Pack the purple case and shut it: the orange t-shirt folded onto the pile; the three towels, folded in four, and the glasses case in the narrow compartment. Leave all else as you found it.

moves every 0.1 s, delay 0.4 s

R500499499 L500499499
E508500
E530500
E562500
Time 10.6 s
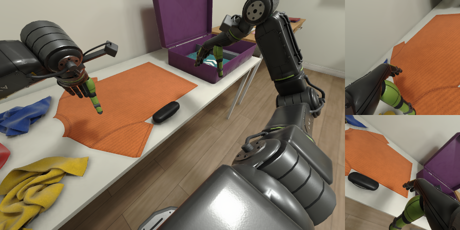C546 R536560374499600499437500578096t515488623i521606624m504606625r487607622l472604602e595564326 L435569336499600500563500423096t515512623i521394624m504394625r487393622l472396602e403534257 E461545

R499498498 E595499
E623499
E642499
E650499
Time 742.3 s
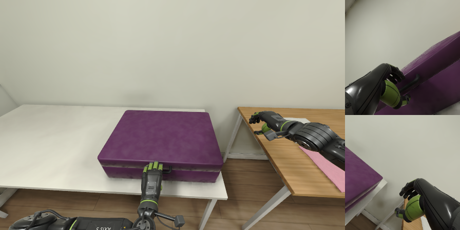C536 R594599363496588546493453588034t515522625i521571625m504571625r488572622l473573609e632574251 L486636330502569572496572431043t515482624i521424626m504424626r488424622l473422609e408615273 E500536

hold
L499499498
hold
hold
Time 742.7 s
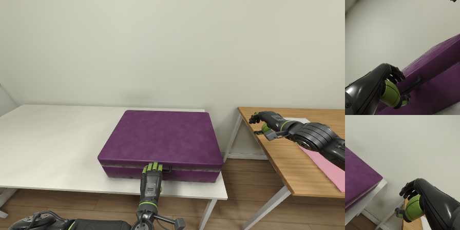C536 R594599363496588546493453588034t515522625i521571625m504571625r488572622l473573609e632574251 L486633328502569572496572431042t515482624i521424626m504424626r488424622l473422609e408615273 E500536

hold
hold
L499499500
L499500501
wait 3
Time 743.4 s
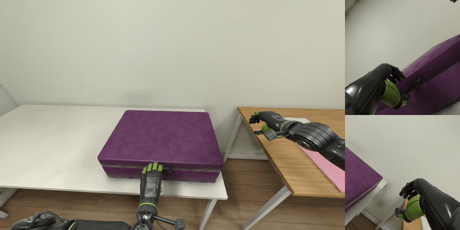C536 R594599363496588546493453588034t515522625i521571625m504571625r488572622l473573609e632574251 L486633327502569572496572431042t515482624i521424626m504424626r488424622l473422609e408615272 E500536

R501498497t500489500i500511500m500511500r500511500l500511500 L496494499497500500500t500511501i500490500m500490500r500489500l500490500
R503498495500499500500t500477500i500522500m500519501r500523500l500521498 L491489499494501500500t500523501i500478500m500480500r500478500l500483498
R505497492t501471500i500528500m500528501r500526501l499527494 L486484500491501500500t500528499i500476500m500475501r500476500l500479494e485485506
R506497491499498500500t500477498i500521499m500525499r500521499l499519493 L482482500489501501500t500520498m500479499r500483499e482481507
R506497491499498499500t500486498m500516499r500511499 L478483500489501501500i500491498r500491499l499492496e479479504
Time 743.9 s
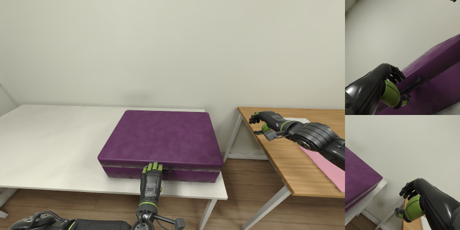C536 R594599363496588546493453588034t515522625i521571625m504571625r488572622l473573609e632574251 L486633328502569572496572431042t515482624i521424626m504424626r488424622l473422609e408615273 E500536

R506497491499498499500i500505498r500507499l500503498 L475485501490502501500r500495500
R505498491i500503499r500504500 L473488502491502500500r500497500l500499500
R504498491499499500500 L471491503492501500500l500499500
R504498492499499500500i500501500 L468493505493501501500l500499499
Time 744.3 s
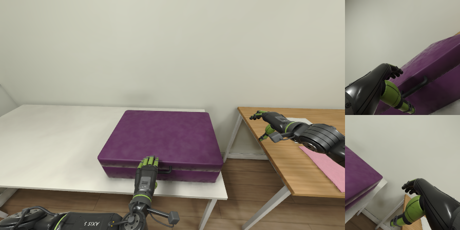C536 R596599360495589546491454588091t515494624i521600626m504600626r487599623l472602604e633570248 L481628328502578563495563423096t515510624i521399626m504398627r488399622l473400604e402610274 E500536

R504498493499499500500 L466493506493501501500
R503498493499498500500 L465494506493501500500
R503498493 L465495506493501500500e474464482
R503498493499499500500 L465495506493501501500
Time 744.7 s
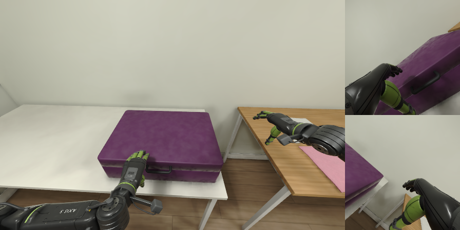C536 R599598357495589545489455589096t515488623i521606624m504606625r487607622l472602604e635564244 L471623328503586552493552415096t515512623i521395624m504393625r488393622l472397603e391599272 E500536

R503499493499499500500 L464495505493501501500
R502499493499498500500 L464495504493501500500
R502499493 L465495503494501500500
R503499494499499499500 L466494502496502500500
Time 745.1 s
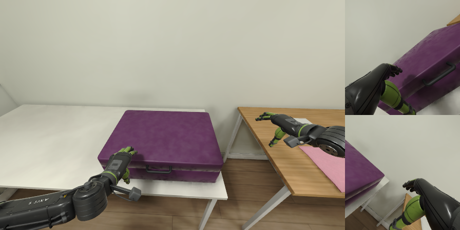C536 R601598354494590543487456589096t515487623i521606624m504606625r487607622l472602604e635560241 L456622331503591542491542410096t515512623i521395624m504393625r488393622l473399604e379585265 E500536

R503499494499499500500 L467495500497502500500
R503498494499499500500 L467495500498502500500
R503499493499498500500 L467495500
R503499493 L466495499500502500500
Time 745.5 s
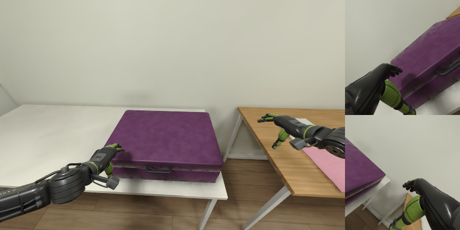C536 R602598352493590542485457589096t515487623i521606624m504606625r487607622l472602604e636556239 L443620332502594534489534406096t515512623i521395624m504393625r488393622l473399604e371572255 E500536

R503499494499499499500 L467496499499502500500
R503498494499499499500 L467496500499502501500
R503499494499498500500 L467495500499502501500
R503499494499498500500 L467496499499502500500
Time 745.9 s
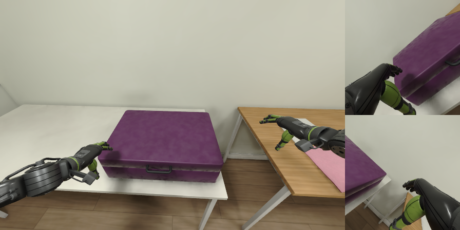C536 R604598350492591541483459590096t515487623i521606624m504606625r487607622l472602604e636552237 L428618333503595530486530406096t515512623i521395624m504393625r488393622l473399604e368562244 E500536

R503499495499499500500 L467496499499502500500
R503499495499499500500 L467496500499502500500
R503499495499499500500 L467496500499502500500
R502499495499498500500 L470497499499502500500
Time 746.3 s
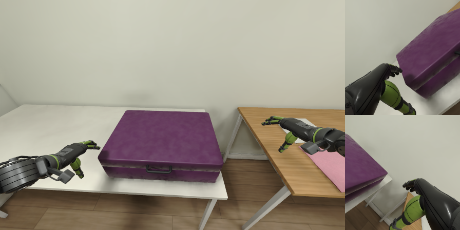C536 R605598348493592539482460590096t515487623i521606624m504606625r487607622l472602604e635549236 L415617333503596528483529406096t515512623i521395624m504393625r488393622l473399604e367555236 E500536

R502500495 L474497499e501494495
R502499496499499500500 L479497500499501500500
R501499497 L485497500
L492499499
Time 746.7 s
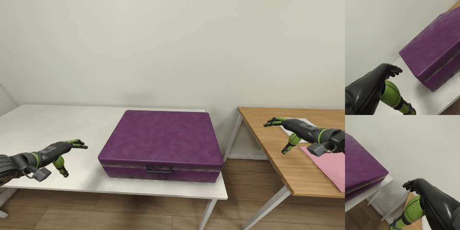C536 R607598346492592538480461590096t515487623i521606624m504606625r487607622l472602604e635546235 L400615333504596527480527406096t515512623i521395624m504393625r488393622l473399604e368549231 E500536

hold
hold
hold
hold
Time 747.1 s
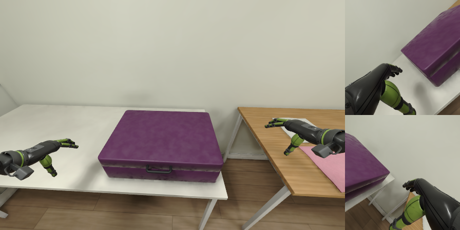C536 R607598344491593537479462590096t515487623i521606624m504606625r487607622l472602604e635544234 L390614333504597526479526406096t515512623i521395624m504393625r488393622l473399604e368548230 E500536

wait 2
R499499500 L501499500
L502499500
hold
L500499499
hold
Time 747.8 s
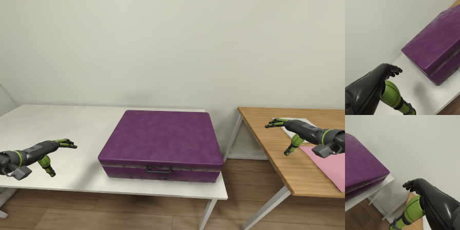C536 R607598344491593537479462590096t515487623i521606624m504606625r487607622l472602604e635544234 L390614333504597525479526406096t515512623i521395624m504393625r488393622l473399604e368547230 E500536

hold
hold
hold
hold
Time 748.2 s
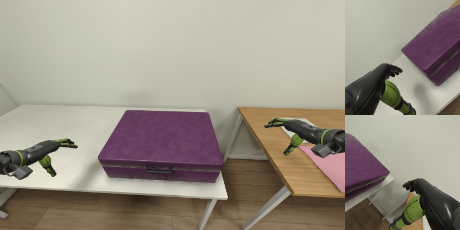C536 R607598344491593537479462590096t515487623i521606624m504606625r487607622l472602604e635544234 L390614333504597525479526406096t515512623i521395624m504393625r488393622l473399604e368548230 E500536

hold
hold
hold
hold
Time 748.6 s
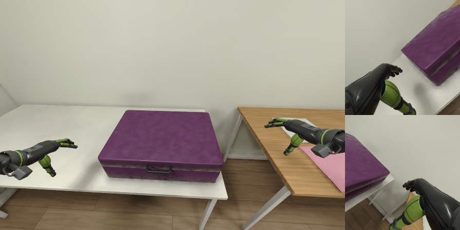C536 R607598344491593536479462590096t515487623i521606624m504606625r487607622l472602604e635544234 L390614333504597525479526406096t515512623i521395624m504393625r488393622l473399604e368547230 E500536

hold
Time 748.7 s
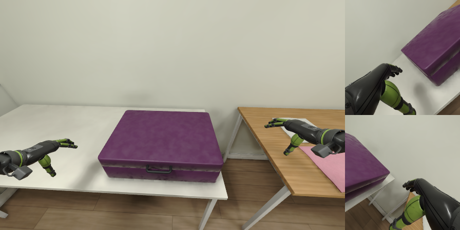C536 R607598344491593536479462590096t515487623i521606624m504606625r487607622l472602604e635544234 L390614333504597525479526406096t515512623i521395624m504393625r488393622l473399604e368547230 E500536

hold
hold
hold
hold
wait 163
done
